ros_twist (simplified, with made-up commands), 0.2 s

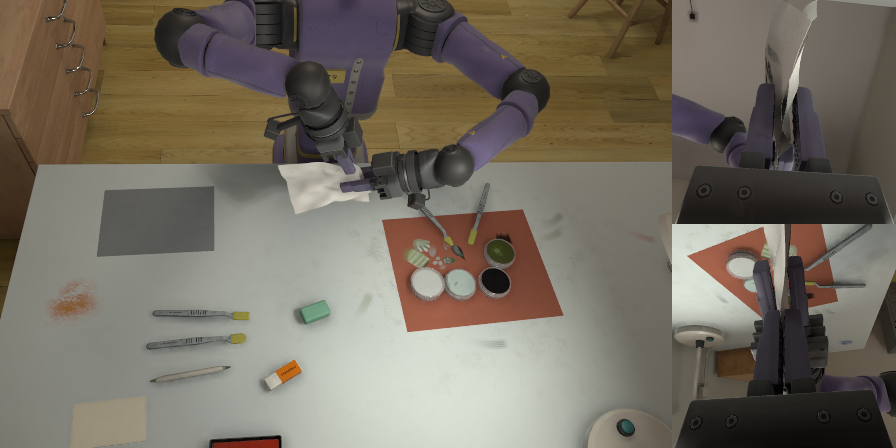R 385 -18 217, 7 42 -90, -98 17 0, 2. L 387 -14 174, -16 -89 -42, 98 -17 0, 12. Camera 983 -156 958, -54 12 -83, 8 99 9

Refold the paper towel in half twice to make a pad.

right_twist: {linear: {x: 0.000, y: 0.000, z: 0.000}, angular: {x: 0.00, y: 0.00, z: 0.00}}
right_gripper: {position: 0.000}
left_twist: {linear: {x: -0.006, y: -0.003, z: -0.025}, angular: {x: 0.00, y: 0.00, z: 0.00}}
left_gripper: {position: 0.007}
